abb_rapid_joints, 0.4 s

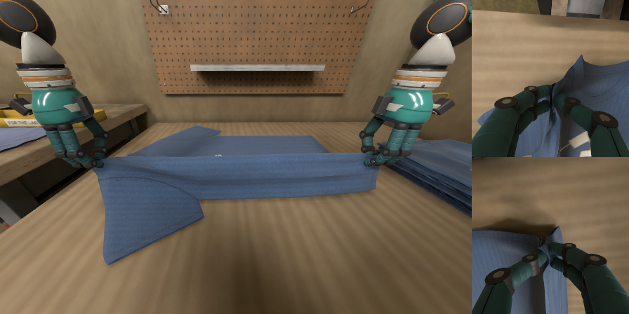R joints 71 66 -66 90 85 -81 -141, 502 -306 86, 3 1 -100, -100 -1 -3, 0, tips 0 -12 145, 12 5 146, -12 6 146. L joints 76 68 -75 92 -91 76 41, 493 309 87, 2 0 -100, 100 1 2, 3, tips 0 14 145, 12 -6 147, -12 -6 146. Torso joints 484. Base. Head 0 30. Camera 199 0 265, 87 0 -50, 0 -100 0
T_ROB_R: MoveAbsJ [70.9,65.6,-66.3,90.0,85.3,-80.7,-141.1], vmax, fine, tool0;
T_ROB_R: g_MoveTo 0.4;
T_ROB_R: Set_thumb [0.0,-12.0,145.4];
T_ROB_R: Set_index [11.5,5.1,146.0];
T_ROB_R: Set_middle [-11.5,5.9,146.4];
T_ROB_L: MoveAbsJ [76.4,68.3,-75.4,92.2,-90.8,76.3,41.2], vmax, fine, tool0;
T_ROB_L: g_MoveTo 2.9;
T_ROB_L: Set_thumb [0.0,14.0,145.1];
T_ROB_L: Set_index [11.5,-5.9,147.0];
T_ROB_L: Set_middle [-11.5,-6.1,146.0];
Set_torso [484.0];
Set_base [0.0,0.0,0.0];
Set_head [0.0,29.9];

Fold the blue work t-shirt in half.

T_ROB_R: MoveAbsJ [73.0,69.5,-63.9,95.3,86.6,-83.3,-138.7], vmax, fine, tool0;
T_ROB_R: g_MoveTo 0.0;
T_ROB_R: Set_thumb [0.0,21.1,124.0];
T_ROB_R: Set_index [11.5,-19.1,131.9];
T_ROB_R: Set_middle [-11.5,-20.6,131.6];
T_ROB_L: MoveAbsJ [79.1,72.3,-73.2,97.1,-89.5,78.9,42.9], vmax, fine, tool0;
T_ROB_L: g_MoveTo 0.0;
T_ROB_L: Set_thumb [0.0,-19.2,124.7];
T_ROB_L: Set_index [11.5,21.9,130.2];
T_ROB_L: Set_middle [-11.5,18.0,131.7];
Set_base [-0.2,0.0,0.0];
